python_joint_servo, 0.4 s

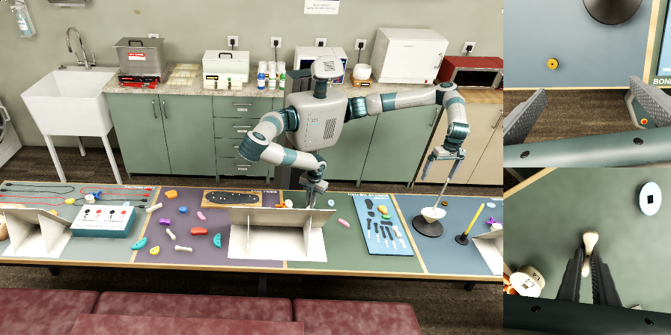R joints 112 39 -125 139 -95 64 152, 410 -188 21, 0 0 -100, 83 55 0, 14. L joints 125 59 -122 105 106 -85 26, 564 399 166, 0 0 -100, -24 -97 0, 128. Torso joints 585. Base. Camera 1439 -879 1178, -74 28 -61, 34 94 2
right.servo_j([1.954, 0.687, -2.189, 2.420, -1.651, 1.111, 2.644])
right.gripper.move(0.014)
left.servo_j([2.184, 1.026, -2.126, 1.825, 1.857, -1.476, 0.458])
left.gripper.move(0.128)
torso.move(0.585)
base.move(0.000, 0.000, 0.000)

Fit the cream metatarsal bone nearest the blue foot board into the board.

right.servo_j([1.966, 0.689, -2.181, 2.420, -1.630, 1.116, 2.635])
right.gripper.move(0.000)
